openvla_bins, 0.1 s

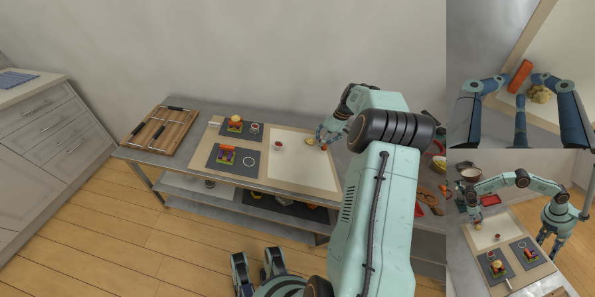R 507 -38 755, 0 67 74, -98 -15 13, 42, tips 0 -29 147, 25 14 147, -25 14 147. Base. Camera 581, 0 -66 -75

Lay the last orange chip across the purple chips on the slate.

128 130 130 128 128 128 79 128 128 128 128 128 128 128 128 128 128 128 128
